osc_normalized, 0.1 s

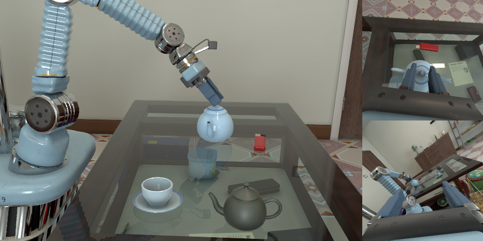R 395 -110 305, -10 99 -7, 91 7 -42, 94. L 3 675 124, 12 64 -76, 98 -20 -1, 31. Camera 1102 623 419, -95 -5 -31, -5 100 1

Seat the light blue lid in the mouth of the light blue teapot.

[0.000, 0.000, 0.000, 0.000, 0.000, 0.000, -1.00, 0.000, 0.000, 0.000, 0.000, 0.000, 0.000, 0.05]
